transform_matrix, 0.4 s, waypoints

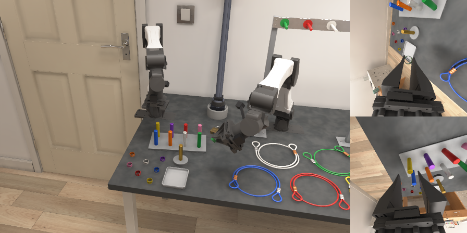R 240 -241 113, 18 0 -98, -4 100 -1, 44. L 427 20 157, -3 -74 -67, -5 67 -74, 19. Camera 1351 49 797, -84 -16 -52, -19 98 0
right matrix: -0.984 -0.040 0.176 0.240 -0.040 0.999 0.001 -0.241 -0.176 -0.006 -0.984 0.113; gripper: 0.044
left matrix: -0.999 -0.046 -0.029 0.427 -0.009 0.671 -0.741 0.020 0.053 -0.740 -0.671 0.157; gripper: 0.019

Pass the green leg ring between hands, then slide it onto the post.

right matrix: -0.984 -0.040 0.173 0.247 -0.039 0.999 0.010 -0.238 -0.173 0.003 -0.985 0.067
left matrix: -0.998 -0.059 -0.032 0.426 -0.016 0.674 -0.739 0.020 0.065 -0.737 -0.673 0.156; gripper: 0.015
